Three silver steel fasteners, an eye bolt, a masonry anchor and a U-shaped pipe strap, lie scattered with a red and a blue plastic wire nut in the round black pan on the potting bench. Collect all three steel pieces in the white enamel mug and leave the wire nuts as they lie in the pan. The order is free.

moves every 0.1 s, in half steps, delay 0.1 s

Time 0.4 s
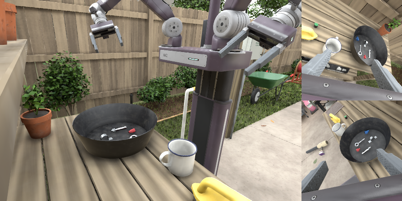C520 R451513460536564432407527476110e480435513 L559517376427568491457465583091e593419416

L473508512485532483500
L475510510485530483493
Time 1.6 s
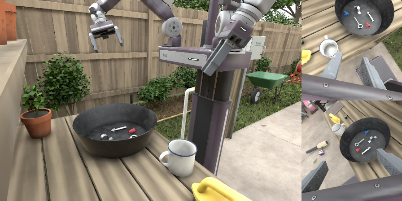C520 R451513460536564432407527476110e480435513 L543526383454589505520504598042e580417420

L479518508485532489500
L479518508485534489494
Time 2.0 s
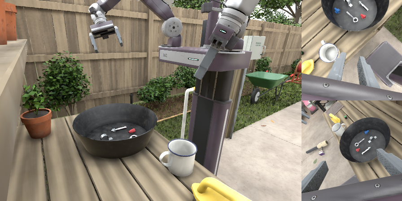C520 R451513460536564432407527476110e480435513 L538530384463593506544512589028e575417419

L479520508483534491500
L477520508485534491500
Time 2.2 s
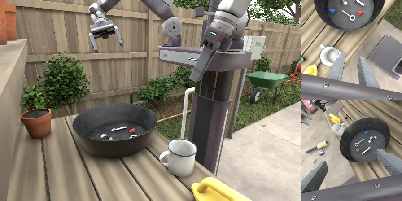C520 R451513460536564432407527476110e480435513 L535533385467594504556516582028e573418418

L477520508485532491500
L477520508485534493500
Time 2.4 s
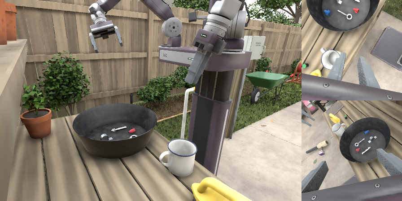C520 R451513460536564432407527476110e480435513 L532535386471596503566518573028e570419417

L479522508485534493500
L479522508483534493500
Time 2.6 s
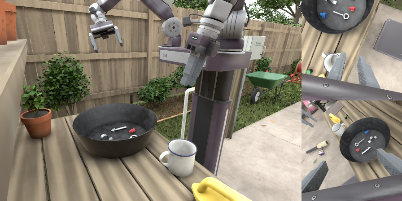C520 R451513460536564432407527476110e480435513 L530538387474596502575519563028e567420416

L477522508483534493500
L477524508485534493500
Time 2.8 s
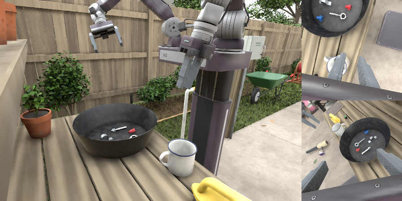C520 R451513460536564432407527476110e480435513 L527540387476597499583521552028e564421416

L477524508486534495500
L474524506484534495500
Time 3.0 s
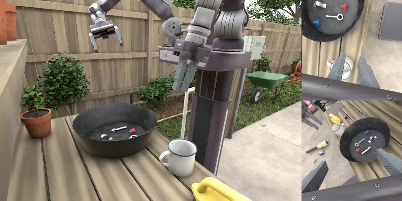C520 R451513460536564432407527476110e480435513 L524543388478598496589521540028e561422415

L475524508484534495500
L475524508486534495500
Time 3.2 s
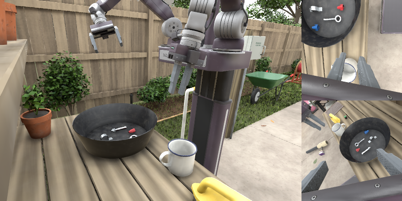C520 R451513460536564432407527476110e480435513 L521546389480598493594521527028e557423415

L474524506486536495500
L472526506484536497500
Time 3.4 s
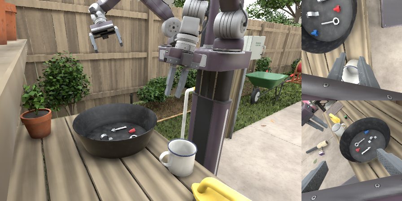C520 R451513460536564432407527476110e480435513 L519549389481598491597520513028e553425415

L470526507484534497500
L470526507484534497500
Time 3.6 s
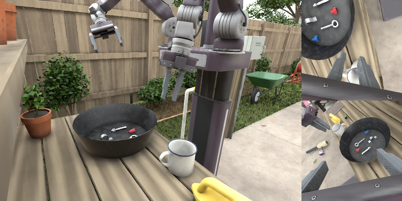C520 R451513460536564432407527476110e480435513 L515552390480597487598520499028e549428415

L470526507484534497500
L470526507484534497500
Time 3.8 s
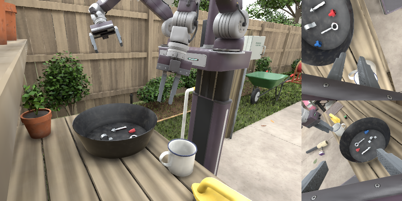C520 R451513460536564432407527476110e480435513 L512555391480597484597518485028e545430415

L470526507484534497500
L468528507484534497500
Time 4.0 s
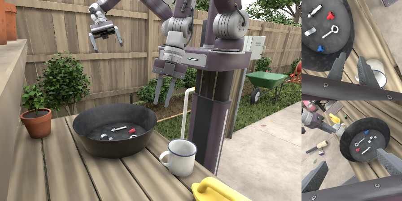C520 R451513460536564432407527476110e480435513 L509559391479596481595516472028e541433415

L468528507484534499500
L468530507484536499500
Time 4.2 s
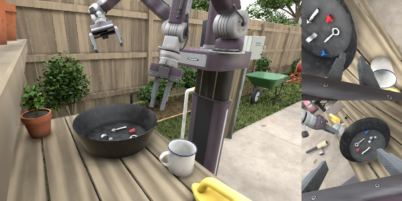C520 R451513460536564432407527476110e480435513 L505562392477595478591513460028e537436416

L466530507484536501500
L464532507484534501500
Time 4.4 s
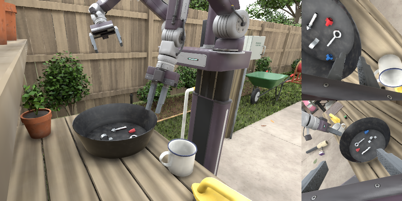C520 R451513460536564432407527476110e480435513 L502565393474593476584510447028e533440416

L464532507482534504500
L462532507482534504500
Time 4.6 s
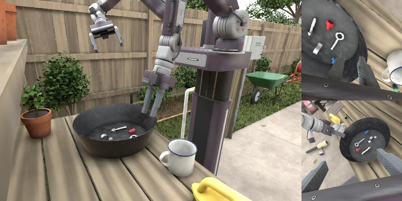C520 R451513460536564432407527476110e480435513 L498569393470592473577506436028e529444417

L458538508484534505500
L449546508485534507500
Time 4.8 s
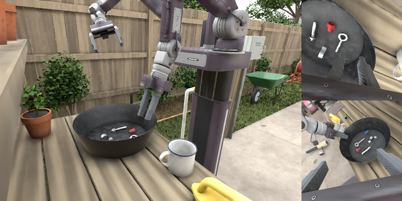C520 R451513460536564432407527476110e480435513 L493573394466590472568503427028e525449417

L447548509487528507500
L447544509489520507500
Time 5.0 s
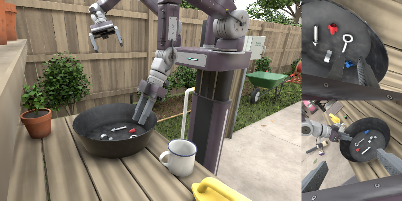C520 R451513460536564432407527476110e480435513 L487579395460587471560501420028e522456418

L462530505495512506500
L484512501
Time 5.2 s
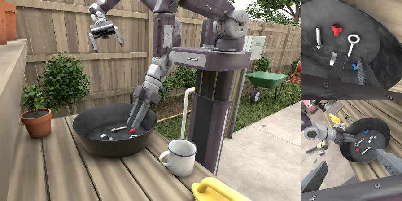C520 R451513460536564432407527476110e480435513 L482583396457586471555499417028e519461418

hold
L504498500
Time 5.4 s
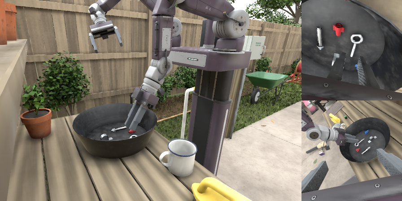C520 R451513460536564432407527476110e480435513 L482583396457585471555500417028e519461418

hold
hold
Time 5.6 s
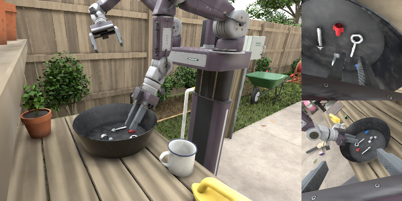C520 R451513460536564432407527476110e480435513 L482583396457585471555500417028e519461418

hold
L504498500
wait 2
L502502500
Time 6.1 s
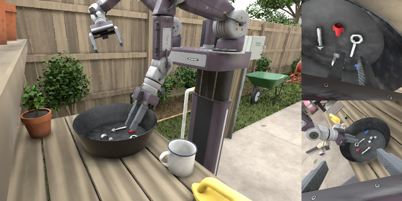C520 R451513460536564432407527476110e480435513 L482583396457585471555500417028e519461418

L496518494
L489536491
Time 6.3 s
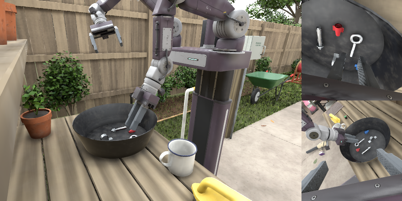C520 R451513460536564432407527476110e480435513 L482583396457585471555500417028e519463418

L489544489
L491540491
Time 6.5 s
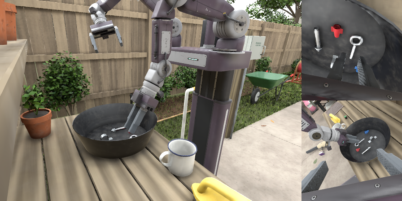C520 R451513460536564432407527476110e480435513 L480588395457585471555500417028e517468417

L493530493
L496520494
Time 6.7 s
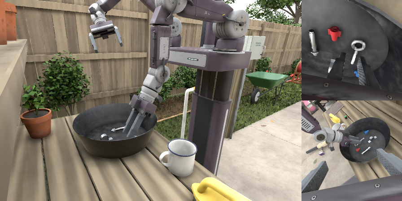C520 R451513460536564432407527476110e480435513 L479592393457585471555500417028e517472416

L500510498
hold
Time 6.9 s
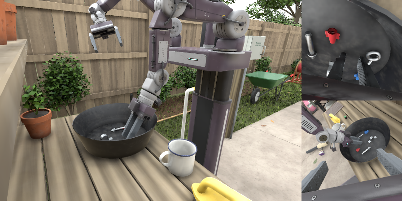C520 R451513460536564432407527476110e480435513 L478594393457585471555500417028e517473416

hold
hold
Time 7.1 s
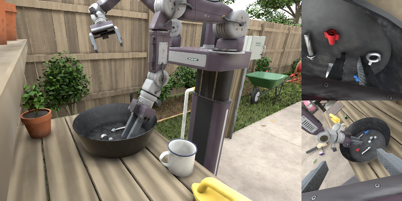C520 R451513460536564432407527476110e480435513 L479595393457585471555500417028e517473416

L504496496493510491500
L507494491486520481500
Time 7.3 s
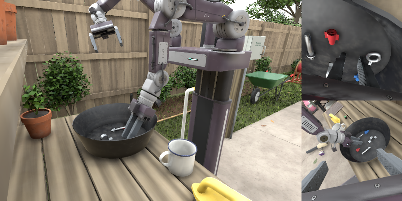C520 R451513460536564432407527476110e480435513 L479594393458586471553497415028e517473416

L507492493486526477500
L508490495490526477500
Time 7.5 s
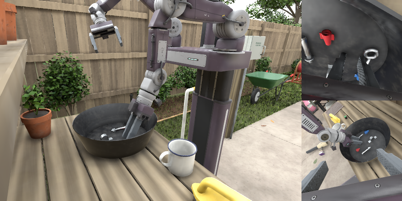C520 R451513460536564432407527476110e480435513 L479594392463588470544489411028e517471417

L508490497494526476500
L508490497496528476500
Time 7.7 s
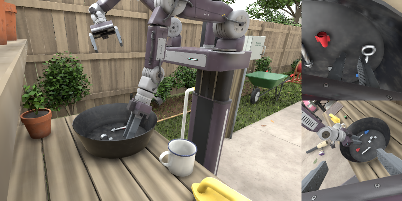C520 R451513460536564432407527476110e480435513 L480593392467590471534483408028e517470417

L508490497498530478500
L506490499502530480500
